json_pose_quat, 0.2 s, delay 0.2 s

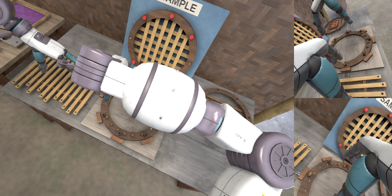R 669 118 233, 0 0 -100, 100 0 0, 119, tips 21 -14 152, 30 130 154, 6 130 155. L 634 350 202, -9 -7 -99, -31 95 -4, 119, tips 21 14 152, 30 -130 154, 6 -130 154. Base. Camera 386 -57 729, 48 7 -87, 37 -92 13
{"right": {"position": [0.669, 0.118, 0.233], "rotation": [0.000, -0.707, -0.707, 0.000], "gripper": 0.119, "thumb": [0.021, -0.014, 0.152], "index": [0.030, 0.130, 0.154], "middle": [0.006, 0.130, 0.155]}, "left": {"position": [0.634, 0.350, 0.202], "rotation": [0.049, 0.156, -0.986, 0.029], "gripper": 0.119, "thumb": [0.021, 0.014, 0.152], "index": [0.030, -0.130, 0.154], "middle": [0.006, -0.130, 0.154]}, "base": [0.000, 0.000, 0.000]}

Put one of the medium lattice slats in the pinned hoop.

{"right": {"position": [0.669, 0.118, 0.234], "rotation": [0.000, -0.707, -0.707, -0.001]}, "left": {"position": [0.649, 0.330, 0.195], "rotation": [0.041, 0.091, -0.994, 0.035]}}
